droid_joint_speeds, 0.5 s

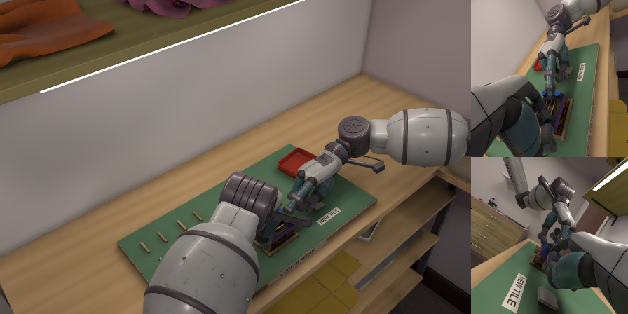R joints 56 47 -55 90 133 -54 -89, 620 -93 24, -1 60 -80, 1 80 60, 0, tips 44 95 117, 40 136 149, 8 49 80. L joints 64 44 -62 119 49 -63 16, 586 37 63, -1 0 -100, -64 77 1, 0, tips 24 -46 132, 27 -72 136, 9 -56 79. Torso joints 502. Base. Camera 135 471 799, 61 -48 -63, -64 -77 -3

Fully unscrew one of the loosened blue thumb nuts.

[0.00, 0.00, 0.00, 0.00, 0.00, 0.00, 0.00, 1.00, 0.000, 0.000, 0.000, -0.001, -0.001, 0.003, 0.000, 0.000, 0.000, -0.02, -0.01, 0.01, 0.02, -0.09, -0.05, 0.13, 1.00, 0.001, 0.000, 0.002, 0.000, 0.000, 0.000, 0.000, 0.000, 0.000, 0.000, 0.000, 0.000, 0.000]
